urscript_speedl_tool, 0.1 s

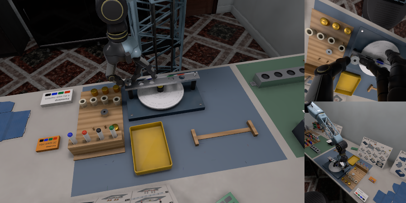R -119 502 530, 1 100 0, 88 -1 48, 24, tips 0 -26 176, 30 94 176, 0 22 178, -30 95 176. Base. Camera 620, -4 77 64, 100 6 0

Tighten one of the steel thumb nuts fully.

speedl(in_tool([0.000, 0.000, -0.017, 0.00, 0.00, 0.00]), a=5)
rq_move(239)
set_thumb([0.000, -0.041, 0.012])
set_index([0.000, 0.000, 0.000])
set_middle([0.000, 0.070, 0.025])
set_ring([0.000, 0.000, 0.000])
set_base([0.000, 0.000, 0.00])
